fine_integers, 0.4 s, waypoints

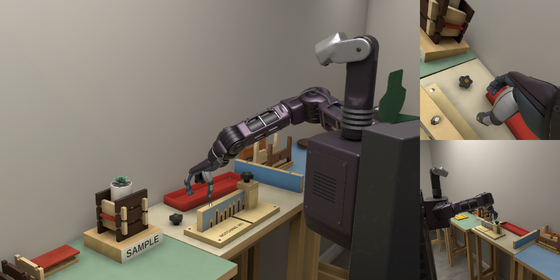R 526 101 86, 1 1 -100, 85 52 1, 46, tips 12 10 104, 20 69 105, 5 68 105, -8 34 56, -18 33 50. Base. Camera -636 802 641, 81 -51 -28, -53 -85 1
52576,10090,8621,15357,27377,130,4580,1219,1022,10437,1958,6878,10484,503,6847,10512,-842,3368,5572,-1804,3270,4995,0,0,0

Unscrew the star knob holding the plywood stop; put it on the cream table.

50310,-4785,15006,21578,22862,-45,4578,1231,991,10439,1955,6896,10485,500,6862,10514,-846,3361,5576,-1744,3312,4990,-9,-6,-4
